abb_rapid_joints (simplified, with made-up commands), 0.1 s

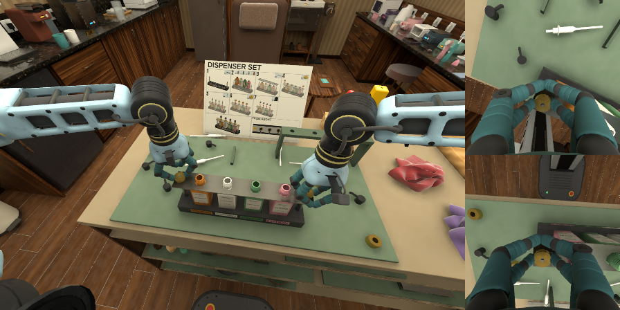R joints 132 41 -128 122 -62 72 151, 369 -148 152, -9 -1 -100, -6 100 -1, 0, tips 19 -8 127, 19 4 125, -19 18 131, -19 -18 131. L joints 112 57 -106 124 -84 86 0, 407 197 153, 8 4 -100, 42 -91 -1, 0, tips 19 8 127, 19 -3 125, -19 -17 130, -19 18 131. Torso joints 697. Base. Camera 132 11 546, 66 9 -75, 13 -99 0
T_ROB_R: MoveAbsJ [132.1,41.1,-127.7,122.3,-62.2,71.8,151.3], v10, fine, tool0;
T_ROB_R: g_MoveTo 0.0;
T_ROB_R: Set_thumb [18.6,-7.8,126.7];
T_ROB_R: Set_index [18.6,3.6,125.3];
T_ROB_R: Set_middle [-18.6,17.6,130.8];
T_ROB_R: Set_ring [-18.6,-18.2,130.6];
T_ROB_L: MoveAbsJ [111.9,56.7,-106.1,124.0,-84.1,85.8,0.2], v10, fine, tool0;
T_ROB_L: g_MoveTo 0.0;
T_ROB_L: Set_thumb [18.5,8.4,126.6];
T_ROB_L: Set_index [18.6,-3.2,124.5];
T_ROB_L: Set_middle [-18.6,-17.4,130.1];
T_ROB_L: Set_ring [-18.6,18.4,130.5];
Set_torso [697.5];
Set_base [0.0,0.0,0.0];

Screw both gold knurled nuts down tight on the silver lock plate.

T_ROB_R: MoveAbsJ [134.0,40.4,-129.9,122.2,-59.8,68.2,171.9], v100, fine, tool0;
T_ROB_R: g_MoveTo 0.4;
T_ROB_R: Set_thumb [18.6,-1.8,123.9];
T_ROB_R: Set_index [18.6,-5.7,120.2];
T_ROB_R: Set_middle [-18.6,-8.5,118.2];
T_ROB_R: Set_ring [-18.6,7.3,118.1];
T_ROB_L: MoveAbsJ [110.9,57.2,-105.0,124.5,-84.1,84.5,-16.1], v50, fine, tool0;
T_ROB_L: Set_thumb [18.5,2.8,123.8];
T_ROB_L: Set_index [18.6,3.7,120.5];
T_ROB_L: Set_middle [-18.6,6.5,118.6];
T_ROB_L: Set_ring [-18.6,-5.9,119.0];
